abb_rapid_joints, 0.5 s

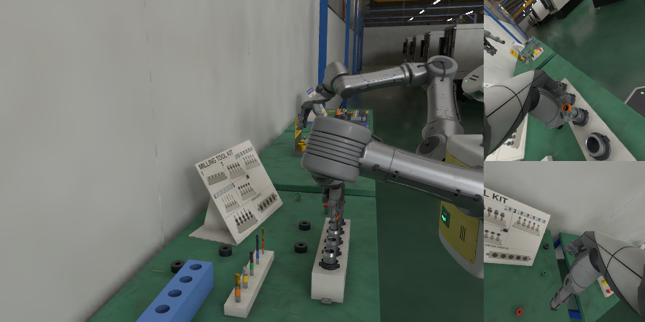R joints 46 132 -43 122 89 -66 71, 432 -625 329, -1 0 -100, 66 -75 -1, 104, tips 9 -10 133, 25 112 135, 7 113 135, -11 113 131. L joints 106 34 -86 123 104 -33 -4, 396 -158 159, -1 -3 -100, 35 94 -3, 13, tips 16 -36 134, 26 -66 135, 7 -65 135, -11 -46 60. Torso joints 681. Base. Camera 553 1002 627, 9 -96 -25, -100 -9 -2
T_ROB_R: MoveAbsJ [45.6,131.8,-42.9,122.1,89.1,-66.0,70.9], vmax, fine, tool0;
T_ROB_R: g_MoveTo 103.7;
T_ROB_R: Set_thumb [8.8,-10.0,133.1];
T_ROB_R: Set_index [24.9,112.2,134.9];
T_ROB_R: Set_middle [6.5,112.7,135.3];
T_ROB_R: Set_ring [-11.4,113.1,131.3];
T_ROB_L: MoveAbsJ [105.6,33.9,-86.1,123.3,104.3,-33.4,-4.3], vmax, fine, tool0;
T_ROB_L: g_MoveTo 13.4;
T_ROB_L: Set_thumb [16.1,-35.8,134.0];
T_ROB_L: Set_index [25.5,-65.6,135.1];
T_ROB_L: Set_middle [7.0,-65.3,135.3];
T_ROB_L: Set_ring [-10.8,-46.2,60.1];
Set_torso [681.1];
Set_base [0.0,0.0,0.0];

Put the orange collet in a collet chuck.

T_ROB_R: MoveAbsJ [45.6,131.9,-42.8,122.0,89.1,-66.1,70.8], vmax, fine, tool0;
T_ROB_L: MoveAbsJ [105.6,33.3,-88.2,123.5,102.6,-31.6,-3.7], vmax, fine, tool0;
T_ROB_L: g_MoveTo 0.2;
T_ROB_L: Set_thumb [17.1,-50.7,129.0];
T_ROB_L: Set_index [24.4,-59.0,133.1];
T_ROB_L: Set_middle [6.6,-56.5,131.3];
T_ROB_L: Set_ring [-10.8,-45.4,60.7];
